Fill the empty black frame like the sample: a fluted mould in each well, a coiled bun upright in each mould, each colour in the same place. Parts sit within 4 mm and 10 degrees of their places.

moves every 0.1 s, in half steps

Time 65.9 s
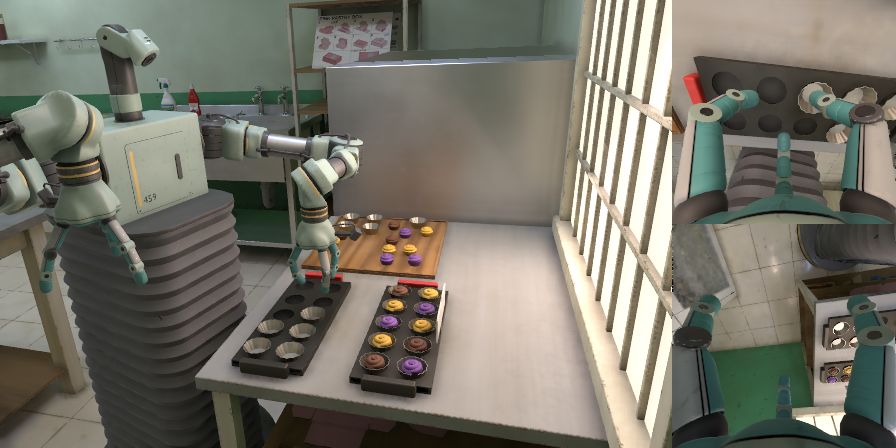C520 R399586439500600500582500558142t500418647i571541647m429541647e337546412 L484634517500600500533500406065t500541647i535480647m465480647e501577582

L539496625500498500500
L537498624502496500500
L539498623
L539498623500496500500
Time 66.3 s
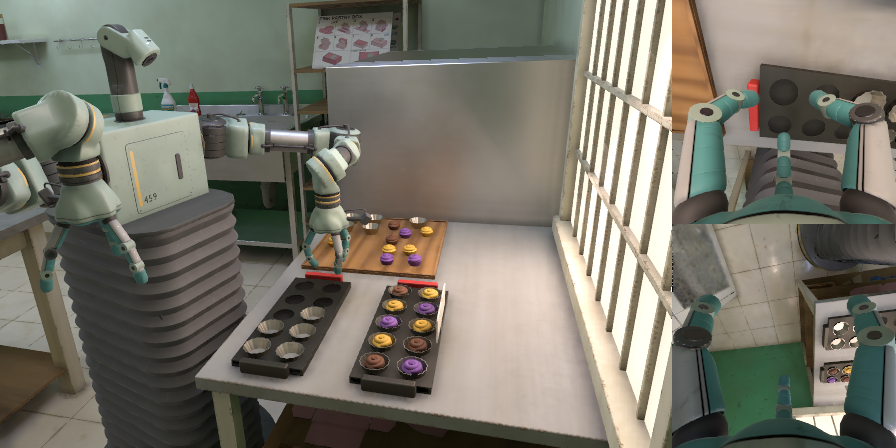C520 R399586439500600500582500558142t500418647i571541647m429541647e337546412 L491634539500600500535500406065t500541647i535480647m465480647e501575606

L539498623
L539498623500498500500
L539498623502498500500
L537498622
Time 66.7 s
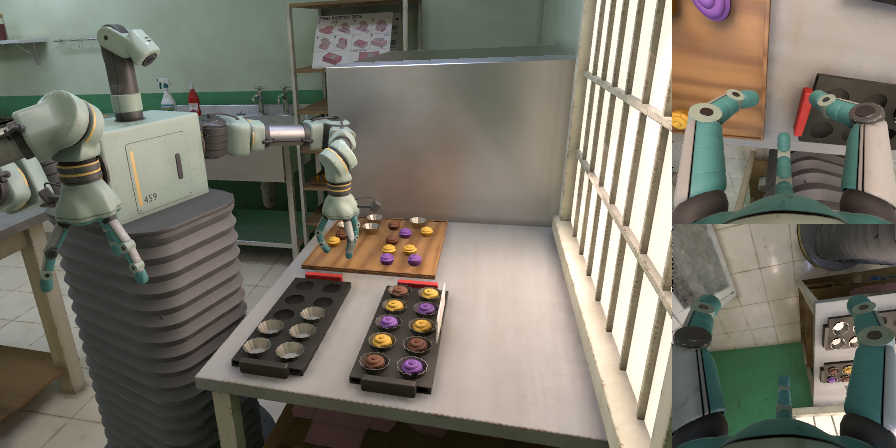C520 R399586439500600500582500558142t500418647i571541647m429541647e337546412 L498634561500600500536500407065t500541647i535480647m465480647e495572628

L537498622500496500500
L537498622
L539498623500496500500
L540496621
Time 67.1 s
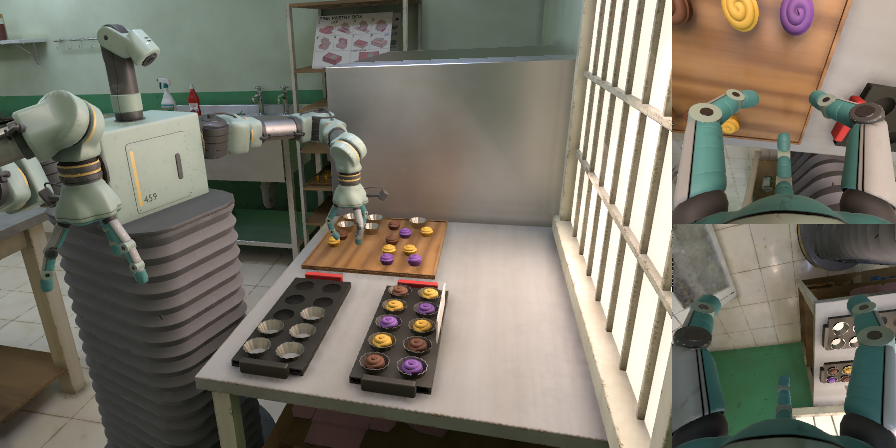C520 R399586439500600500582500558142t500418647i571541647m429541647e337546412 L505634583500600500538500408065t500541647i535480647m465480647e484569647

L540496621
L538496621500498500500
L537498622500496500500
L537498622
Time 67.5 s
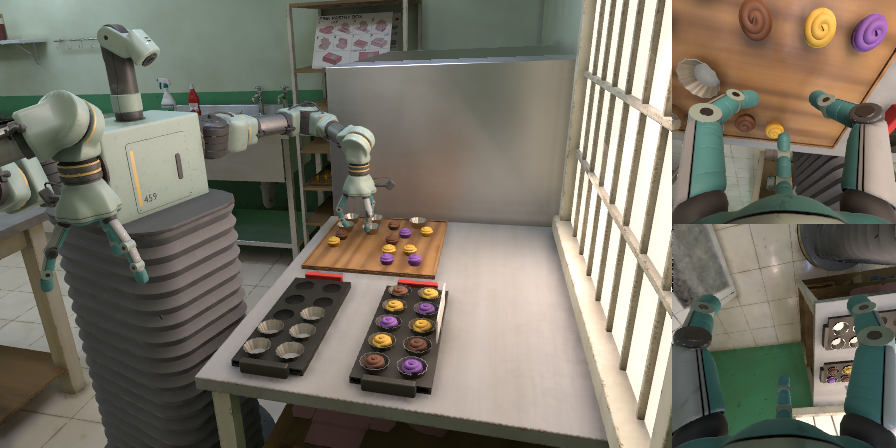C520 R399586439500600500582500558142t500418647i571541647m429541647e337546412 L512634604499600499540500408065t500541647i535480647m465480647e472565660

L540498621502496498500
L538500619
L533506605
L526512587500498500500
